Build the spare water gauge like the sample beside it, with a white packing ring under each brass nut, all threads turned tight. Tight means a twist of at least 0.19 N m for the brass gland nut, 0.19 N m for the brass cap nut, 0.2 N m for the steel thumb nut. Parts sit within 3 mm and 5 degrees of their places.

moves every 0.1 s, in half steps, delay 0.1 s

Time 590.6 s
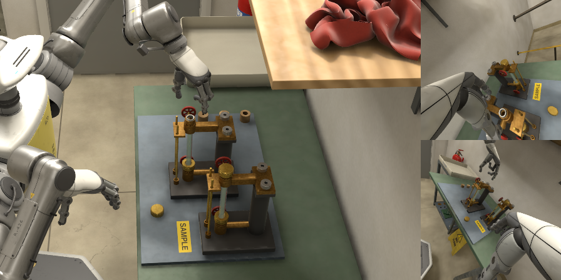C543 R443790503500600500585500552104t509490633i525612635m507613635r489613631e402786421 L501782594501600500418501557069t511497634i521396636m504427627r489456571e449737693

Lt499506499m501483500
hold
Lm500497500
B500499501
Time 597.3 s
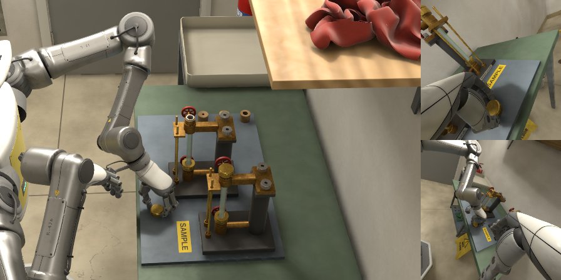C543 R445790508500600500570500571104t509490633i525612635m507613635r489613631e425786418 L481857562500600500409500542031t515474634i525426635m507427635r489456569e460773657

Lt501489498i499506499r500500497
Lt501489498r500500497
Lt501489498m500507498r500499497
L498494501t501488498r500499497
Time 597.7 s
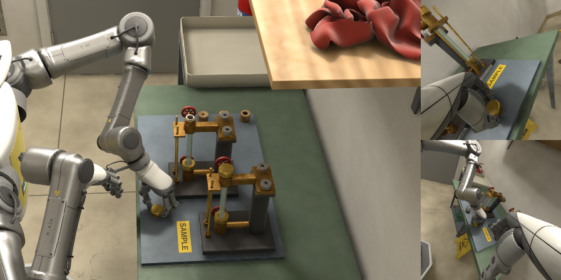C543 R445790508500600500570500571104t509490633i525612635m507613635r489613631e425786418 L481857562500600500409500542031t515474634i525426635m507427635r489456565e460773657

L498486501t501488497r500499497
L497470502t501487497r500499497
L497454502t501487497
L498432501t501487497r500499498
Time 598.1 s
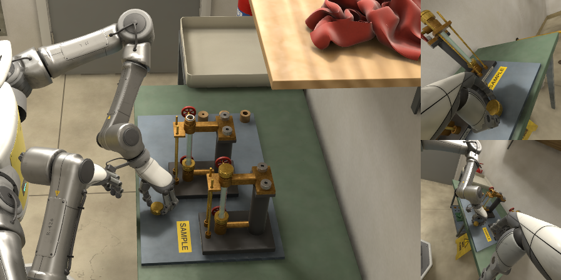C543 R445790508500600500570500571104t509490633i525612635m507613635r489613631e425786418 L481852562500600500409500542031t515474634i525426636m507427635r489455561e460770657

L498408501t501487497r500499499e470420501
L503394501500498500500t501487497e462406501
L513388502500492500500t501487497
L530390504500480500500t501487497
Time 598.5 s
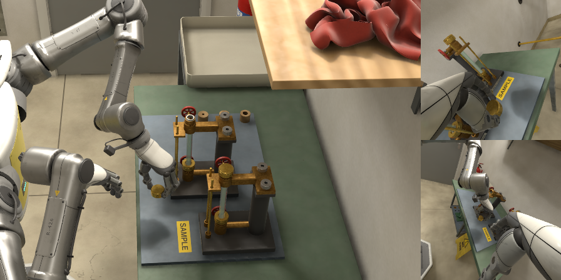C543 R444790508500600500570500571104t509490633i525612635m507613635r489613631e425786418 L482830562500600500408500539031t515474634i525426636m507427635r489454560e451750658

L550398506500468500500t501487497
L569412509500458500500t501487497e478444462
L586428509502448499500t501487497e491456445
L591440510502440499500t501487497e503470436
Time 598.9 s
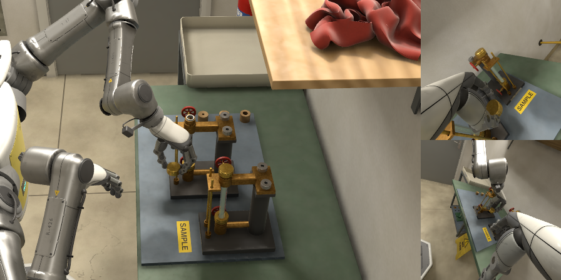C543 R445790508500600500570500571104t509490633i525612635m507613635r489613631e425786418 L494812564500600499401500515031t515474634i525426636m507427635r489454560e446739654

L590450515501436497500t501487497e509480431
L575452526501432497500t501487497i500506498e505484433
L553452536501430497500t501487497e500482440
L524452546502430496500t501487497e493478451
